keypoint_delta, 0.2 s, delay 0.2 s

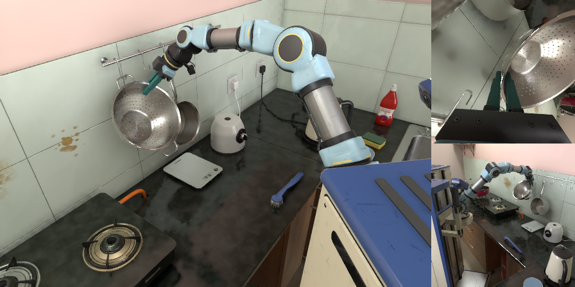R -251 430 982, -69 71 13, 19 35 -92, 8. Camera 857, -1 56 83, 100 3 0

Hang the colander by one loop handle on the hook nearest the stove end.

R504519499478470507473470523
